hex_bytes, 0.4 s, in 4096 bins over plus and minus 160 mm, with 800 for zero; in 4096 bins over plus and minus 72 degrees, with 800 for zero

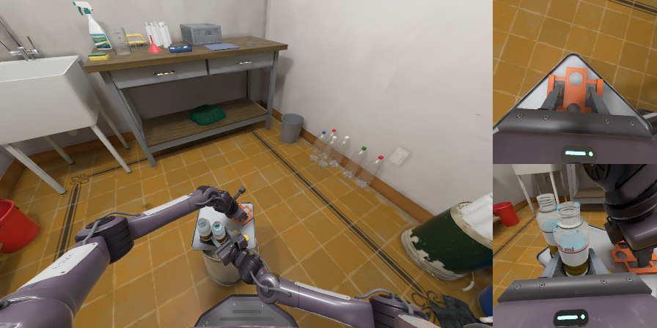R -111 688 288, -61 39 69, 75 0 66, 49. L -22 737 417, 34 89 29, 65 0 -76, 52. Base. Camera 1149, 0 69 72, 100 0 0

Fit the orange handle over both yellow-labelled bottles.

800800800800800800983800800800800800800AAB800800800
